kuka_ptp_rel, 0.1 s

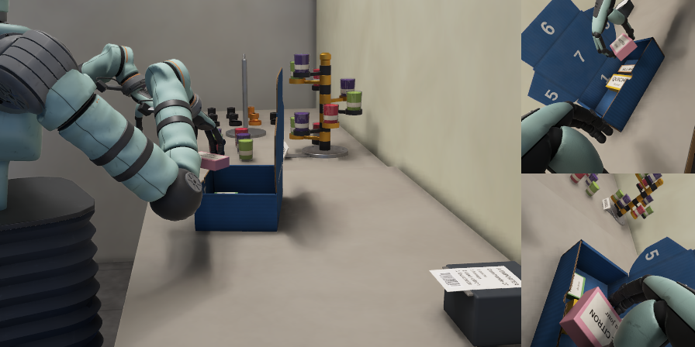R joints 48 14 -37 117 63 -134 80, 454 -9 136, 6 -12 -99, 91 42 0, 45, tips 13 10 104, 18 68 105, 4 68 105. L joints 25 57 -6 124 103 -95 21, 428 239 150, 0 0 -100, -62 78 0, 55, tips 12 -5 105, 17 -73 105, 4 -73 105. Torso joints 227. Base. Camera -146 -1310 464, 48 84 -25, 87 -49 -2

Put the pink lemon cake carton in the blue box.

R: PTP_REL {A1 0.02, A2 0.06, A3 0.03, A4 -0.11, A5 -0.04, A6 0.20, A7 -0.14}
R: GRIP(30.5)
L: PTP_REL {A1 0.12, A2 -0.06, A3 -0.11, A4 -0.14, A5 -0.03, A6 -0.03, A7 -0.01}
L: GRIP(55.7)
SET_base({forward 5.5, left 25.1, turn_left -3.30})
